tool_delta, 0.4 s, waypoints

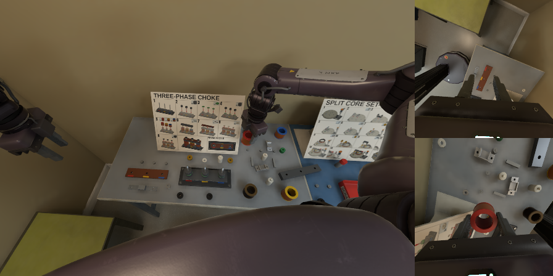R 182 555 394, 1 100 0, 37 0 -93, 53. L -440 396 231, 0 100 0, -22 0 97, 41. Base. Camera 710, 0 82 57, 100 0 0

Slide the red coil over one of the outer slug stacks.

R350510476500500525490 L501500500500500500500 B500500500
